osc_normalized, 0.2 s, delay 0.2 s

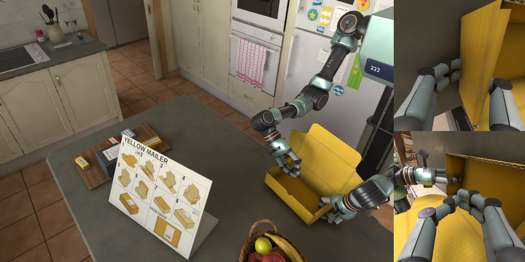R 543 -39 130, -10 77 -63, 14 -62 -77, 0, tips 0 -4 145, 12 5 146, -12 5 146. L 527 109 17, 0 -40 -92, -3 -91 40, 4, tips 0 20 145, 12 -2 143, -12 -1 143. Base. Camera 1241 376 942, -41 -66 -63, -83 56 -4

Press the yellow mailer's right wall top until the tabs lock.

[0.001, -0.002, 0.000, 0.000, 0.000, 0.000, 1.00, 0.000, 0.000, 0.000, 0.000, 0.000, 0.000, 0.000, 0.000, 0.000, 0.000, 0.000, 0.000, 0.000, 0.000, 0.000, 1.00, 0.000, 0.000, 0.000, 0.000, 0.000, 0.000, 0.000, 0.000, 0.000, 0.000, 0.000, 0.000]
